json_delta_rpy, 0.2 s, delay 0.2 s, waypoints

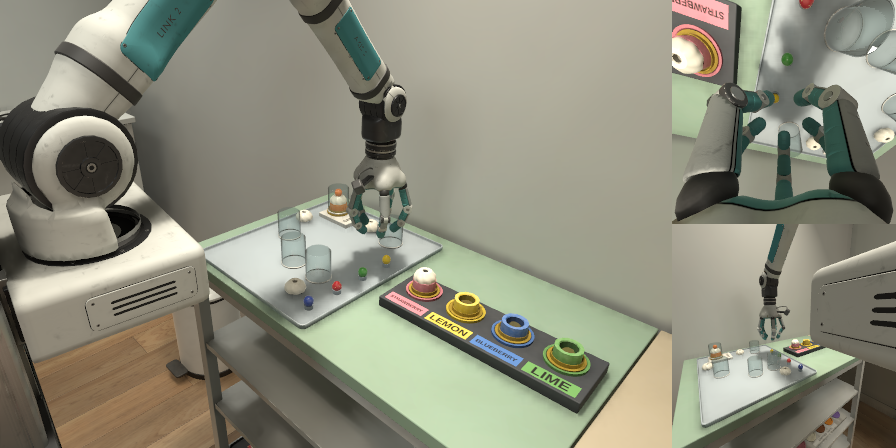R 604 74 110, 0 0 -100, 49 87 0, 49, tips 0 -32 147, 31 -10 147, 19 27 147, -19 26 146, -31 -10 147. Base. Camera -27 -618 581, 54 71 -45, 80 -60 0

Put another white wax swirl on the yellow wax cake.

{"arm": {"position": {"x": 1.4, "y": 100.7, "z": -5.8}, "rotation": {"roll": -0.1, "pitch": -0.2, "yaw": -0.5}, "thumb": {"thumb_x": 0.0, "thumb_y": 0.7, "thumb_z": 0.0}, "index": {"index_x": -0.3, "index_y": 0.1, "index_z": 0.0}, "middle": {"middle_x": -0.1, "middle_y": 0.3, "middle_z": 0.0}, "ring": {"ring_x": 0.0, "ring_y": -0.1, "ring_z": 0.0}, "little": {"little_x": 0.5, "little_y": 0.2, "little_z": -0.1}}, "base": {"forward": 0.0, "left": 0.3, "turn_left": 0.0}}
